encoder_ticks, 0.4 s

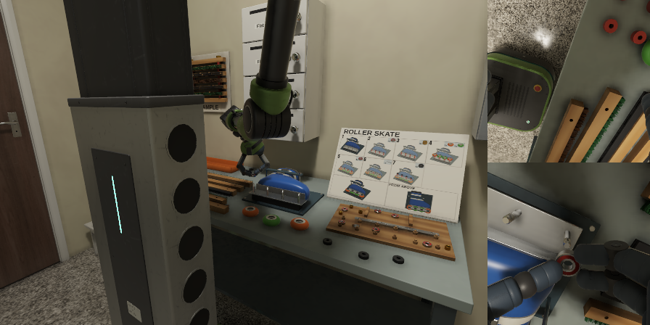R joints -51 15 77 -38 -105 -74, 414 87 107, 0 -1 -100, -49 87 0, 9, tips 0 -13 128, 12 13 131, -12 13 130. L joints 75 -16 120 35 -84 121, 220 502 165, 0 0 -100, 97 24 0, 126, tips 0 75 145, 12 -74 147, -12 -74 147. Torso joints 710. Base. Camera -413 -450 426, 79 55 -26, 57 -82 -3
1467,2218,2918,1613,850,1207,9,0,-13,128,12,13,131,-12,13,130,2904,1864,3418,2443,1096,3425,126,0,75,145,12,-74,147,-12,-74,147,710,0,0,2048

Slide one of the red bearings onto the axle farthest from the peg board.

1450,2240,2843,1580,859,1232,0,0,-7,124,12,8,128,-12,9,128,2904,1864,3418,2443,1096,3424,126,0,75,145,12,-74,147,-12,-74,147,710,0,0,2048
